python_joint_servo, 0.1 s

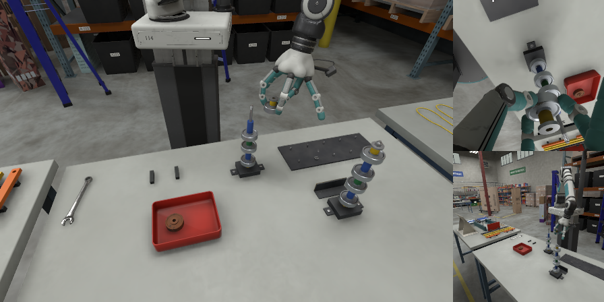R joints -57 35 105 -21 48 125, 392 388 218, 17 -22 -96, 58 -77 28, 50, tips 0 5 138, 112 -36 129, 29 37 148, -29 37 147, -111 -36 129. Torso joints 767. Base. Camera 999 274 575, -74 -6 -67, -7 100 -1
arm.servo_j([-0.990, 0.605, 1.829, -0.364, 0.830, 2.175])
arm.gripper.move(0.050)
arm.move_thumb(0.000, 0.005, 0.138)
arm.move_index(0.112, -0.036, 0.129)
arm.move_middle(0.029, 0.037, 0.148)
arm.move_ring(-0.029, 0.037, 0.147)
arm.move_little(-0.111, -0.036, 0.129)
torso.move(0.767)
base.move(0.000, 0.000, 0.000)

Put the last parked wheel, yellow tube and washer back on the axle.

arm.servo_j([-0.934, 0.508, 1.866, -0.361, 0.878, 2.103])
arm.gripper.move(0.035)
arm.move_middle(0.019, 0.034, 0.146)
arm.move_ring(-0.020, 0.034, 0.146)
arm.move_little(-0.112, -0.037, 0.129)
